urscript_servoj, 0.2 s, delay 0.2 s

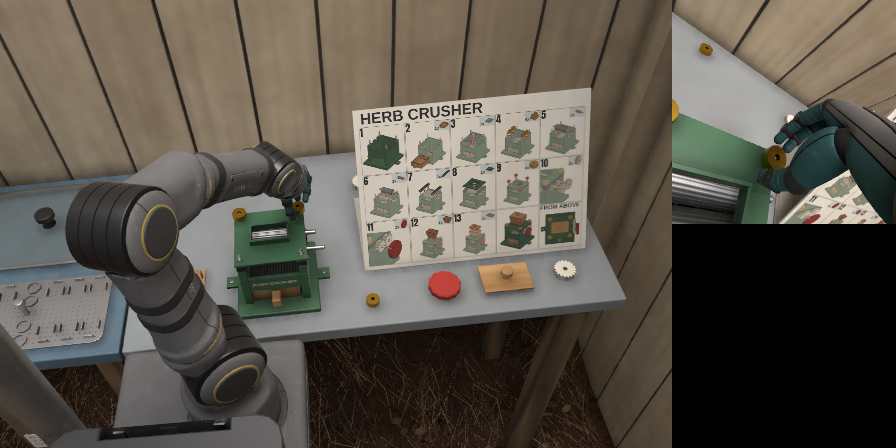R joints 59 -14 38 139 29 17 -24, 400 -102 145, 0 0 -100, 94 -34 0, 31, tips 13 18 105, 18 61 105, 4 61 106. Torso joints 532. Base. Camera -371 -164 956, 66 0 -75, -6 -100 -5
servoj([1.0270, -0.2486, 0.6603, 2.4210, 0.4979, 0.3032, -0.4163])
rq_move(158)
set_thumb([0.013, 0.018, 0.105])
set_index([0.018, 0.061, 0.105])
set_middle([0.004, 0.061, 0.106])
set_torso([0.532])
set_base([0.000, 0.000, 0.0000])

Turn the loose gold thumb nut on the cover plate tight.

servoj([0.7230, 0.0310, 0.1425, 2.1973, 0.8395, 0.8076, -1.7007])
rq_move(160)
set_index([0.018, 0.061, 0.106])
set_base([0.000, 0.000, -0.0003])
